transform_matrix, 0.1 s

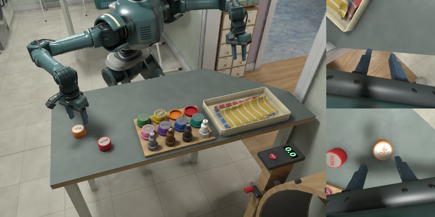R 236 -581 90, -1 -1 -100, -97 -23 1, 62. L 544 159 144, 24 -1 -97, -97 5 -24, 39. Base. Camera 1006 -916 822, -50 55 -67, 75 66 -2
right matrix: 0.232 -0.973 -0.008 0.236 -0.973 -0.232 -0.007 -0.581 0.005 0.009 -1.000 0.090; gripper: 0.062
left matrix: -0.053 -0.968 0.245 0.544 -0.999 0.051 -0.013 0.159 0.000 -0.245 -0.970 0.144; gripper: 0.039
base: 0.000 0.000 0.000

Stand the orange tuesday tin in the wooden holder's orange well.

right matrix: 0.232 -0.973 -0.009 0.229 -0.973 -0.232 -0.010 -0.590 0.008 0.011 -1.000 0.089
left matrix: -0.053 -0.968 0.245 0.544 -0.999 0.051 -0.013 0.159 0.000 -0.245 -0.969 0.144
